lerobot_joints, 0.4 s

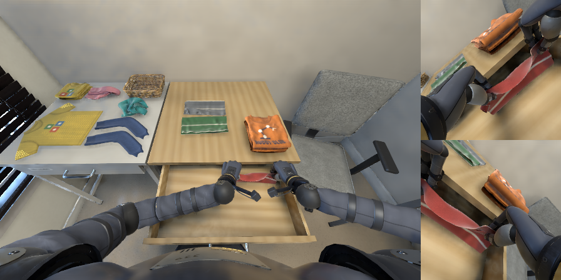R joints 19 72 -69 124 -17 -49 91, 417 -288 781, 26 -2 -97, 96 7 26, 0, tips 15 36 125, 20 50 125, 4 50 127, -12 47 122, -28 49 110. L joints 24 9 -75 103 -18 -70 67, 414 -119 777, 21 -17 -96, -92 28 -26, 0, tips 12 -37 126, 17 -51 125, 4 -51 126, -13 -47 122, -28 -49 110. Torso joints 701. Base. Head 0 52. Camera 126 0 1406, 61 0 -79, 0 -100 0
{"right_j1.pos": 18.9, "right_j2.pos": 72.1, "right_j3.pos": -69.3, "right_j4.pos": 124.2, "right_j5.pos": -17.5, "right_j6.pos": -49.4, "right_j7.pos": 91.2, "right_grip.pos": 0, "right_thumb_x.pos": 14.6, "right_thumb_y.pos": 35.7, "right_thumb_z.pos": 125.2, "right_index_x.pos": 19.6, "right_index_y.pos": 49.7, "right_index_z.pos": 125.4, "right_middle_x.pos": 3.9, "right_middle_y.pos": 50.0, "right_middle_z.pos": 126.5, "right_ring_x.pos": -12.3, "right_ring_y.pos": 47.4, "right_ring_z.pos": 121.8, "right_little_x.pos": -28.0, "right_little_y.pos": 49.1, "right_little_z.pos": 109.6, "left_j1.pos": 24.1, "left_j2.pos": 9.4, "left_j3.pos": -75.2, "left_j4.pos": 102.9, "left_j5.pos": -17.7, "left_j6.pos": -69.7, "left_j7.pos": 67.1, "left_grip.pos": 0, "left_thumb_x.pos": 12.3, "left_thumb_y.pos": -36.7, "left_thumb_z.pos": 125.7, "left_index_x.pos": 16.9, "left_index_y.pos": -51.2, "left_index_z.pos": 125.5, "left_middle_x.pos": 3.6, "left_middle_y.pos": -50.7, "left_middle_z.pos": 126.5, "left_ring_x.pos": -12.9, "left_ring_y.pos": -46.8, "left_ring_z.pos": 122.1, "left_little_x.pos": -28.1, "left_little_y.pos": -48.6, "left_little_z.pos": 109.6, "t1.pos": 701.4, "forward.pos": 0.0, "left.pos": 0.0, "turn_left.pos": 0.0, "pan.pos": 0.1, "tilt.pos": 52.1}

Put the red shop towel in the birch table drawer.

{"right_j1.pos": 16.8, "right_j2.pos": 71.6, "right_j3.pos": -69.4, "right_j4.pos": 123.3, "right_j5.pos": -21.7, "right_j6.pos": -49.2, "right_j7.pos": 94.0, "right_grip.pos": 0, "right_thumb_x.pos": 17.2, "right_thumb_y.pos": 60.3, "right_thumb_z.pos": 115.7, "right_index_x.pos": 19.6, "right_index_y.pos": 37.6, "right_index_z.pos": 120.7, "right_middle_x.pos": 4.6, "right_middle_y.pos": 41.8, "right_middle_z.pos": 122.2, "right_ring_x.pos": -12.3, "right_ring_y.pos": 47.5, "right_ring_z.pos": 121.7, "right_little_x.pos": -27.9, "right_little_y.pos": 49.0, "right_little_z.pos": 109.6, "left_j1.pos": 22.9, "left_j2.pos": 9.8, "left_j3.pos": -76.0, "left_j4.pos": 102.3, "left_j5.pos": -20.1, "left_j6.pos": -68.3, "left_j7.pos": 68.1, "left_grip.pos": 0, "left_thumb_x.pos": 17.4, "left_thumb_y.pos": -63.6, "left_thumb_z.pos": 115.3, "left_index_x.pos": 19.6, "left_index_y.pos": -37.1, "left_index_z.pos": 120.2, "left_middle_x.pos": 4.6, "left_middle_y.pos": -42.4, "left_middle_z.pos": 122.4, "left_ring_x.pos": -12.8, "left_ring_y.pos": -47.1, "left_ring_z.pos": 121.9, "left_little_x.pos": -28.0, "left_little_y.pos": -48.6, "left_little_z.pos": 109.7, "t1.pos": 701.5, "forward.pos": 0.0, "left.pos": 0.0, "turn_left.pos": 0.0, "pan.pos": 0.0, "tilt.pos": 52.0}
